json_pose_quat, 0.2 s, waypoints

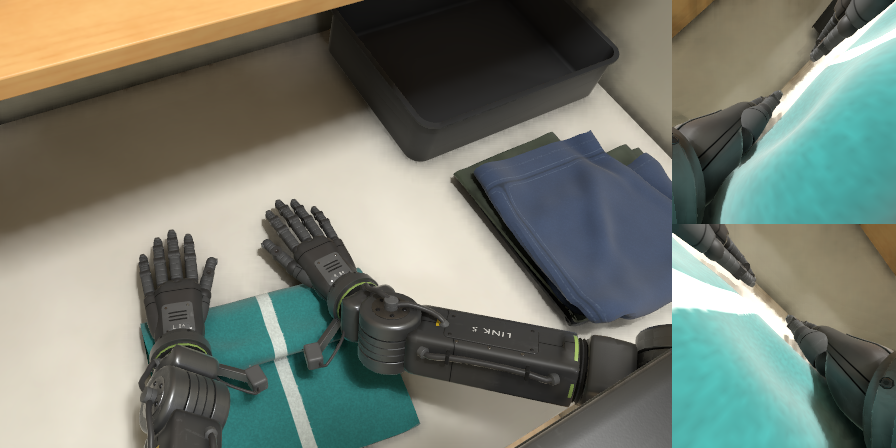R 458 -34 -21, 43 2 -90, 90 2 43, 25, tips 46 87 63, 23 121 81, 3 129 85, -15 122 82, -33 103 72. L 475 114 -22, 42 -13 -90, -86 26 -44, 25, tips 47 -87 62, 23 -121 81, 3 -129 85, -14 -121 82, -33 -103 71. Base. Camera 129 203 737, 41 -36 -84, -49 -86 13
{"right": {"position": [0.458, -0.034, -0.021], "rotation": [0.153, 0.680, 0.699, 0.160], "gripper": 0.025, "thumb": [0.046, 0.087, 0.063], "index": [0.023, 0.121, 0.081], "middle": [0.003, 0.129, 0.085], "ring": [-0.015, 0.122, 0.082], "little": [-0.033, 0.103, 0.072]}, "left": {"position": [0.475, 0.114, -0.022], "rotation": [0.134, -0.583, 0.781, -0.181], "gripper": 0.025, "thumb": [0.047, -0.087, 0.062], "index": [0.023, -0.121, 0.081], "middle": [0.003, -0.129, 0.085], "ring": [-0.014, -0.121, 0.082], "little": [-0.033, -0.103, 0.071]}, "base": [0.000, 0.000, 0.000]}

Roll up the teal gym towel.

{"right": {"position": [0.444, -0.030, 0.019], "rotation": [0.151, 0.679, 0.701, 0.158], "thumb": [0.047, 0.087, 0.063]}, "left": {"position": [0.462, 0.108, 0.017], "thumb": [0.046, -0.087, 0.062]}, "base": [0.001, 0.000, 0.000]}
